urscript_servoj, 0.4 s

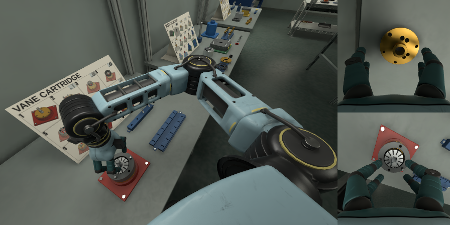R joints 87 21 -87 114 -92 93 -47, 352 1 146, 0 0 -100, 76 -65 0, 46, tips 18 -31 131, 19 31 131, -19 31 131, -19 -31 132. L joints 89 108 -106 107 -95 73 -46, 305 534 47, 0 0 -100, 70 -72 0, 112, tips 18 66 131, 19 -66 132, -19 -66 132, -19 66 131. Torso joints 676. Base. Camera 115 -43 572, 53 -38 -76, -58 -81 0
servoj([1.5180, 0.3580, -1.5140, 1.9814, -1.6044, 1.6230, -0.8118]) # right
rq_move(150) # right
set_thumb([0.018, -0.031, 0.131]) # right
set_index([0.019, 0.031, 0.131]) # right
set_middle([-0.019, 0.031, 0.131]) # right
set_ring([-0.019, -0.031, 0.132]) # right
servoj([1.5474, 1.8848, -1.8480, 1.8735, -1.6550, 1.2764, -0.7991]) # left
rq_move(0) # left
set_thumb([0.018, 0.066, 0.131]) # left
set_index([0.019, -0.066, 0.132]) # left
set_middle([-0.019, -0.066, 0.132]) # left
set_ring([-0.019, 0.066, 0.131]) # left
set_torso([0.676])
set_base([0.000, 0.000, 0.0000])

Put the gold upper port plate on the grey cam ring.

servoj([1.5168, 0.3750, -1.5118, 2.0107, -1.6033, 1.6253, -0.7131]) # right
rq_move(151) # right
set_thumb([0.018, -0.032, 0.131]) # right
set_thumb([0.019, 0.066, 0.131]) # left
set_index([0.019, -0.067, 0.132]) # left
set_base([0.000, 0.000, -0.0002])
